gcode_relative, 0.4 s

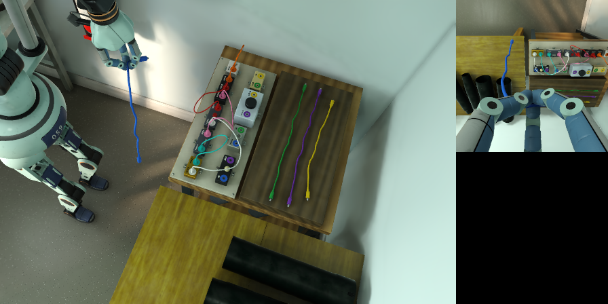R 438 2 1398, 14 1 -99, 49 87 8, 0, tips 0 -5 147, 5 3 147, -6 5 148. Base. Camera 794 -511 2196, -7 43 -90, 95 31 8

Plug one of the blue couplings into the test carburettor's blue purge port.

G91 G1 X0.0 Y0.0 Z0.0 A0.0 B0.0 C0.0 S29.8
M100 (base) 5.2 3.3 0.0
